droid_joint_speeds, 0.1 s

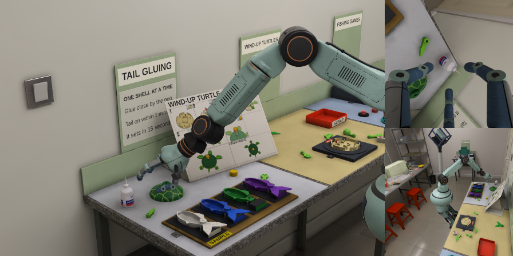R joints -25 46 88 49 -11 -36, 672 292 115, 70 20 -68, 69 3 72, 70, tips 0 -43 147, 37 21 146, -37 22 147. Torso joints 285. Base. Camera -163 1538 823, 45 -82 -34, -88 -47 -3

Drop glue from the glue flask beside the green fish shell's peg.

[-0.14, 0.16, -0.08, 0.07, -0.52, 0.58, 0.51, 0.000, 0.000, 0.000, 0.000, 0.000, 0.000, 0.000, 0.000, 0.000, 0.000, 0.000, 0.000, 0.00]
